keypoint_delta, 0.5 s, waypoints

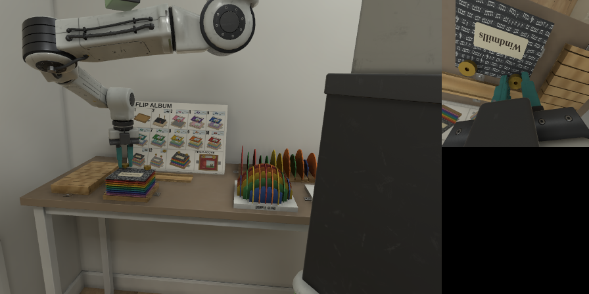R -326 307 909, 0 100 0, -91 0 -41, 23. Base. Camera 372, 1 25 97, 100 -4 0

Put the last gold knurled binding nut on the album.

R500500500510501503489501497 B500500500
